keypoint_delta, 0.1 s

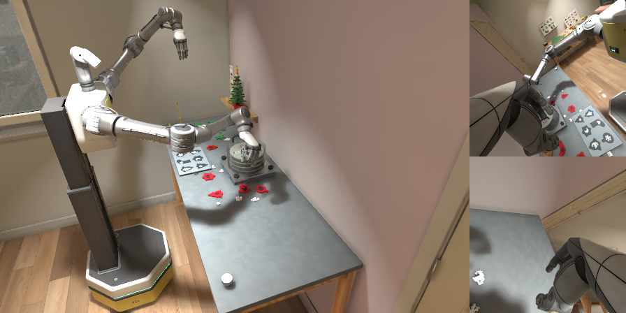R 38 785 1221, -28 93 -25, 67 0 -74, 27, tips 14 21 134, 16 81 135, 7 47 80, -11 43 71. L -339 408 1835, 1 100 0, -37 0 93, 38, tips 14 -24 134, 25 -78 136, 7 -78 136, -11 -78 131. Base. Camera 1845, -2 52 85, 100 3 0

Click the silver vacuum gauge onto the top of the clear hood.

R498502493498500503504500497t499496500i500504500m500500500r500500500 L499499499499501505502501497t500499499m500500500r500501500 B500500500
